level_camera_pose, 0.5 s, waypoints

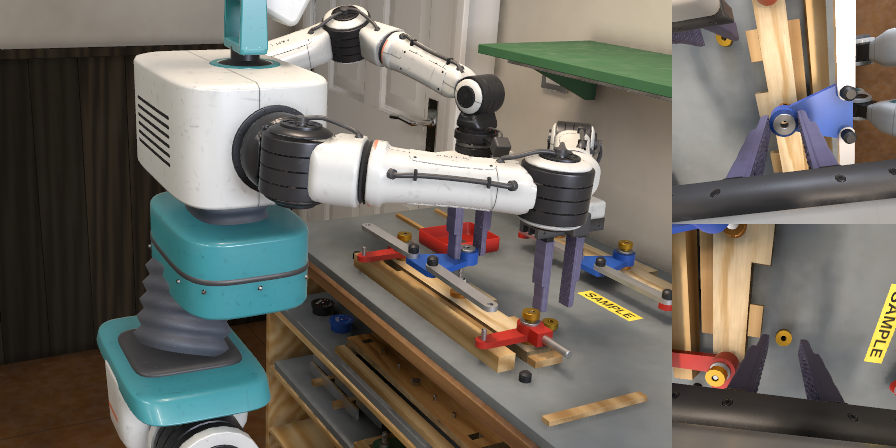R 366 553 1306, 0 100 0, 90 0 44, 42. L 234 500 1387, 0 100 0, -90 0 -44, 39. Base. Camera 623, 1 32 95, 100 -3 0
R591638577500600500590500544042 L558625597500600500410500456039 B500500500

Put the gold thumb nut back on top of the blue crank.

R591641576500600500590500544042 L558628598499600500410499456029
